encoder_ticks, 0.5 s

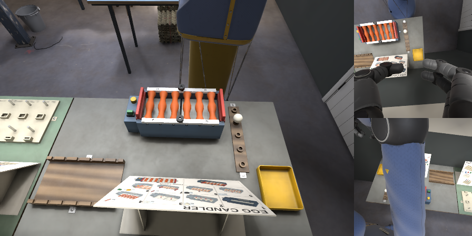R joints 151 -9 -117 77 -69 66 83, 645 256 1438, 0 0 -100, 0 100 0, 40, tips 0 -32 158, 15 30 160, -15 30 160. Torso joints 692. Base. Camera 1028 19 1570, -54 -14 -83, -21 98 -2
3761,1944,713,2920,1260,2804,2994,40,0,-32,158,15,30,160,-15,30,160,692,0,0,2048

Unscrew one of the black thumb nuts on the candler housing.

3762,1944,713,2920,1260,2804,2995,40,0,-32,158,15,31,160,-15,31,160,692,8,39,1963
